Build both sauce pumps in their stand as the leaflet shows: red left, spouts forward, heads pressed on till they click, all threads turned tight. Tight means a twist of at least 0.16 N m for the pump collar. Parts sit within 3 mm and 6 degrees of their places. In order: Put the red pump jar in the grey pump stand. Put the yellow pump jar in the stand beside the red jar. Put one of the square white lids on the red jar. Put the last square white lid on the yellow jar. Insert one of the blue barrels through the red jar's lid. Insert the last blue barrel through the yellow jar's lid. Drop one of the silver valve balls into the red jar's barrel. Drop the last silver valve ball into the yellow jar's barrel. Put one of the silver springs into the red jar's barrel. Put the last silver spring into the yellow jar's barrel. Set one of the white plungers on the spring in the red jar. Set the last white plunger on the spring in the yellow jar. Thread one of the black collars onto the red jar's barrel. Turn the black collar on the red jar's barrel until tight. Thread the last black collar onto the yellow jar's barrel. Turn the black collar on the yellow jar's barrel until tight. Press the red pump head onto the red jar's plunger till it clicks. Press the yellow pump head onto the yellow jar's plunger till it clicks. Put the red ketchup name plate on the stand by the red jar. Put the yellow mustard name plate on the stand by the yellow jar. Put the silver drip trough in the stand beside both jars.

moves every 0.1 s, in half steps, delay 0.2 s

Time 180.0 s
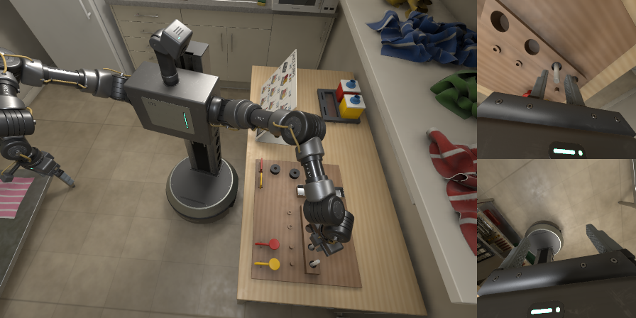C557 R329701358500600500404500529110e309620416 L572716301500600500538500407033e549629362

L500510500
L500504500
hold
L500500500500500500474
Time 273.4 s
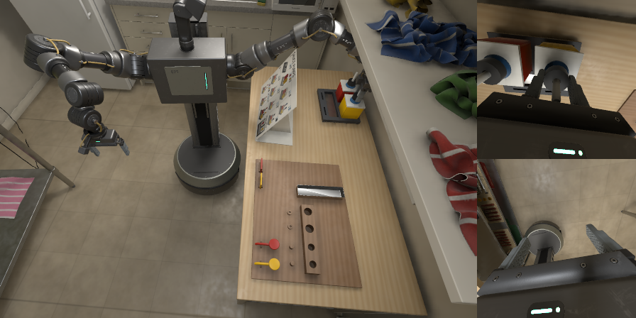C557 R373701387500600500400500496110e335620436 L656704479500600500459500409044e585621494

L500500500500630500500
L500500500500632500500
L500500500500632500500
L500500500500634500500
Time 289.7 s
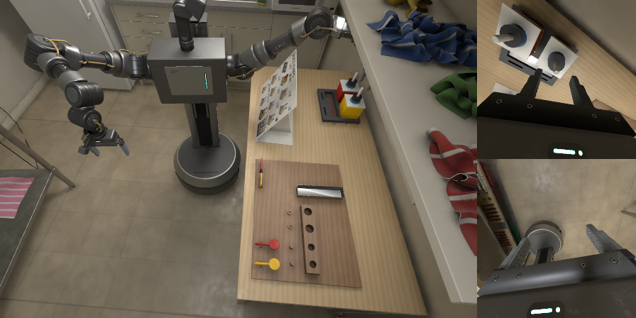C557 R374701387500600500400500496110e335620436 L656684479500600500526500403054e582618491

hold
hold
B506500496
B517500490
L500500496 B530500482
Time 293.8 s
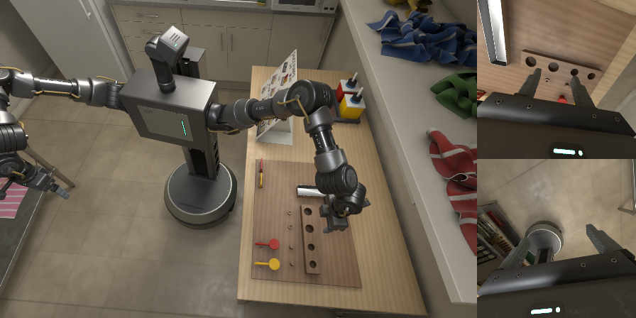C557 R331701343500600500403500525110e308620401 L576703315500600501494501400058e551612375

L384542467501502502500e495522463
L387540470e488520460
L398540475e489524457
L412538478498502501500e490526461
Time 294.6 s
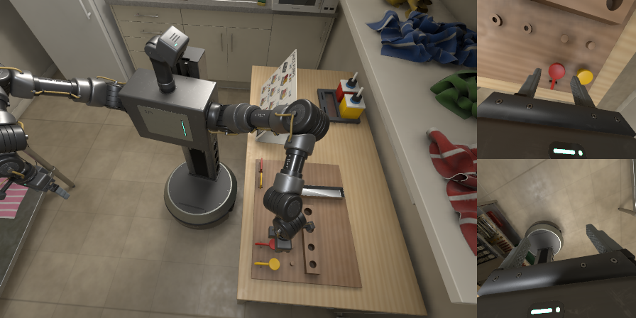C557 R331701343500600500403500525110e308620401 L538719304501600500492500400058e548620361

hold
hold
hold
hold
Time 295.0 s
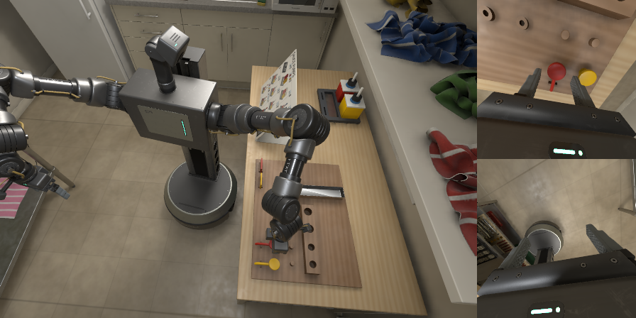C557 R331701343500600500403500525110e308620401 L537722303500600500492500400058e549622359

L502516499
L502532499
L502542499
L502540499
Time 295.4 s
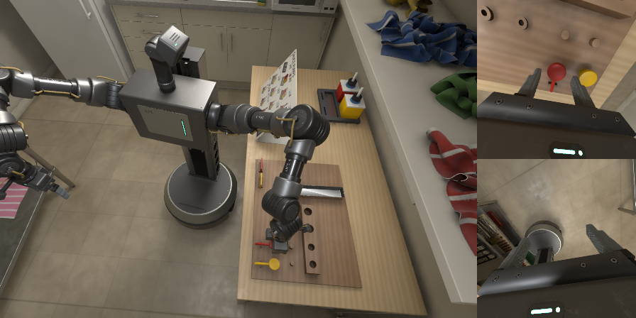C557 R331701343500600500403500525110e308620401 L537724303500600500492500400058e549623359

L501530502
L501518502
hold
hold
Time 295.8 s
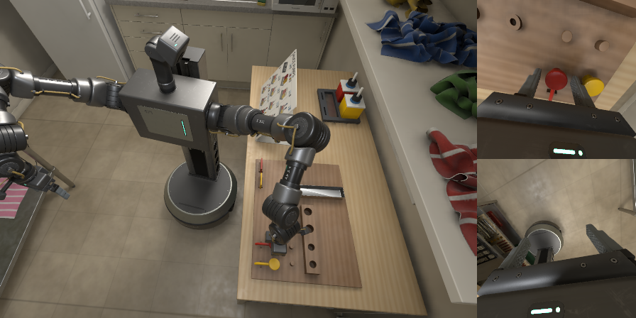C557 R331701343500600500403500525110e308620401 L537731303500600500492500400058e550627356

hold
L500500500502500499471
hold
hold
hold
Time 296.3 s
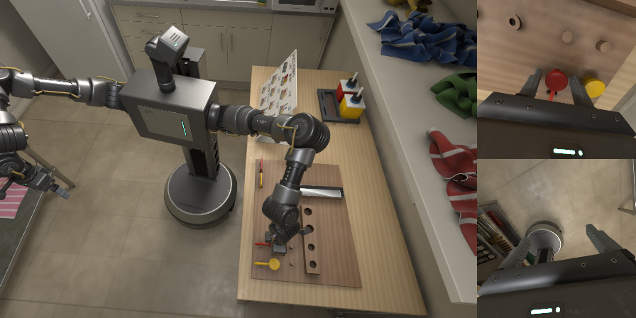C557 R331701343500600500403500525110e308620401 L537731303500600500492500400048e550627356

hold
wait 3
L500486500
L500470500
L500452500
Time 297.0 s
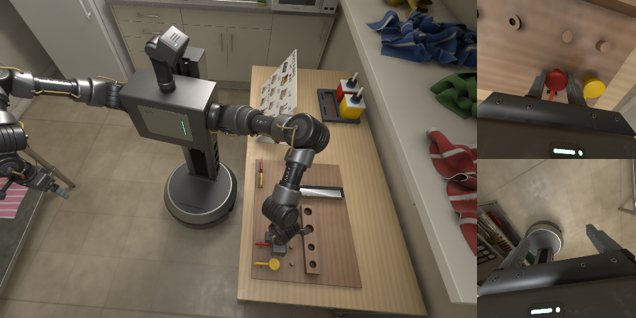C557 R331701343500600500403500525110e308620401 L537731303500600500492501400038e550627356

L499446503
L498454501
L500468500
L499484498
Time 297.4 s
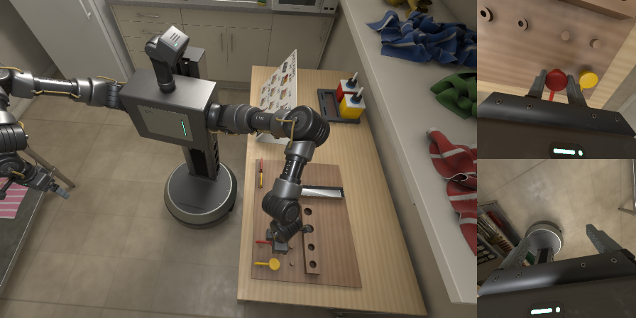C557 R331701343500600500403500525110e308620401 L537722304500600500492500400038e549623359

hold
hold
L501500502
hold
B497500502
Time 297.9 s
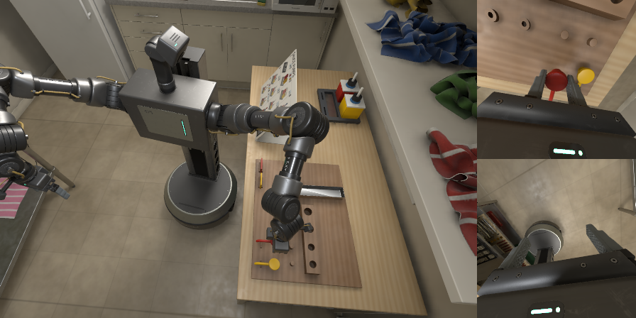C557 R331701343500600500403500525110e308620401 L537719303500600500492500400038e548621360

L500500500 B489500507
B477500514
B464499523
R504494507 L505496509 B452499531
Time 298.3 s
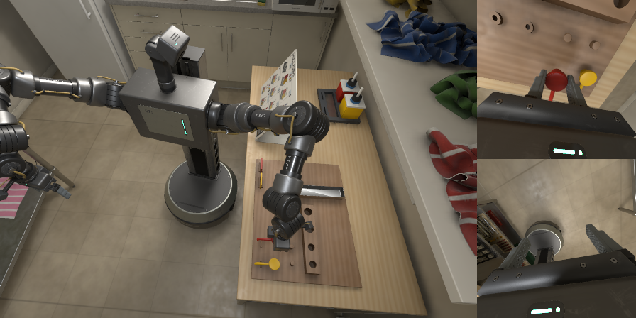C557 R332701344500600501403500524110e309620402 L539720306500600501493501400038e549621362

B444498536
B438498538
L499498502498500501500 B434497540
L498498500 B432497540
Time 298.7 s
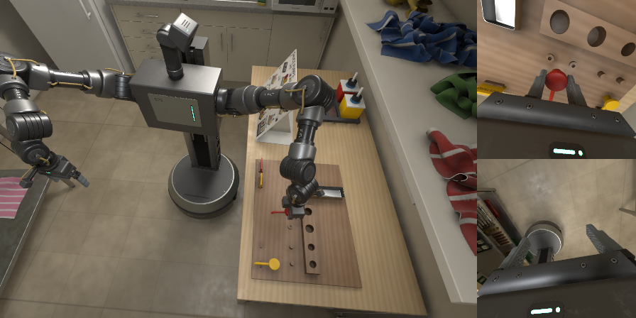C557 R347701356500600500401500516110e317620410 L556720337500600501502501400038e560621389

B434497539
B438498535
B445498532
B454498527
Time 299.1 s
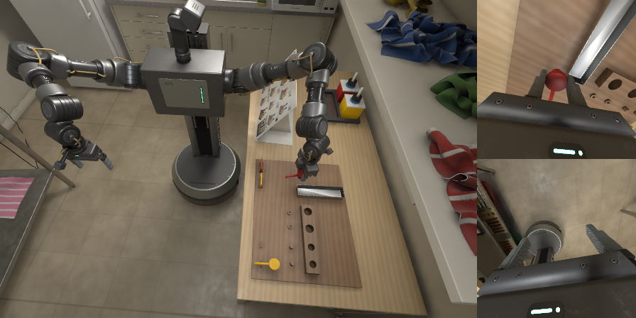C557 R365700376500600500400500503110e330620426 L575719383500600499514499401038e573621441

B465499520
L498502496502500500500 B477499511
R498502498 L498500494
L498502492
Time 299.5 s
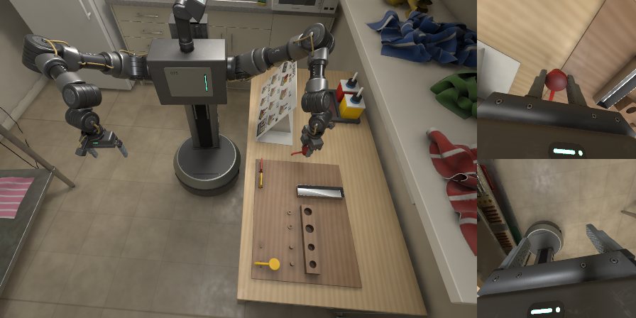C557 R373700387500600500400500497110e335620435 L582719408500600499521499402038e577621465

hold
hold
hold
hold
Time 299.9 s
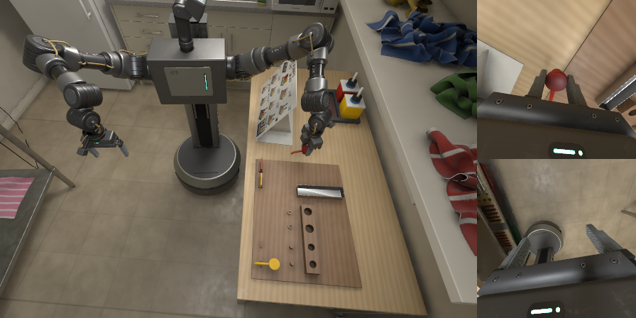C557 R373701386500600500400500497110e335620435 L582720406500600501521501402038e576621464

hold
hold
hold
hold
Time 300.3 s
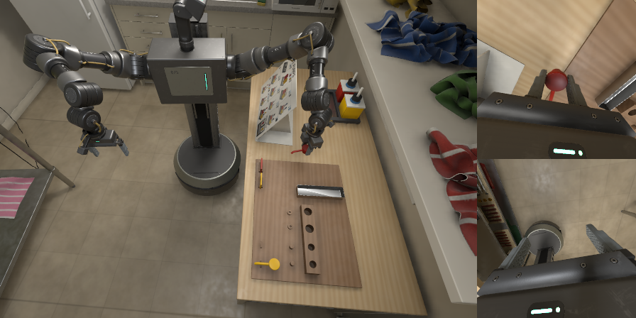C557 R373701387500600500400500497110e335620435 L582719407500600500521500402038e577621465

hold
L500496500 B500500500
L502492502
L513476517500502500500
